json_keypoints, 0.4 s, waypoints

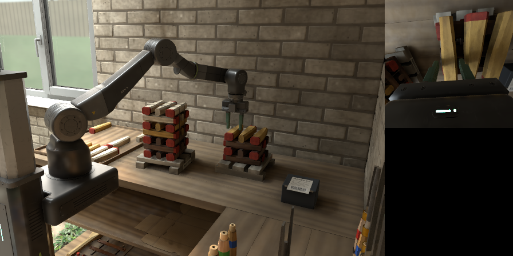R 675 -377 197, -1 0 -100, 4 -100 0, 47. Base. Camera -689 -893 625, 84 45 -29, 48 -88 1
{"arm": {"points": [675.8, -377.4, 317.1, 673.9, -343.7, 197.1, 676.5, -410.9, 197.0]}, "base": [0.0, 0.0, 0.000]}

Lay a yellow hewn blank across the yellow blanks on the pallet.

{"arm": {"points": [696.8, -321.6, 366.9, 682.7, -290.6, 247.0, 700.0, -355.6, 247.1]}, "base": [0.1, 0.1, 0.000]}
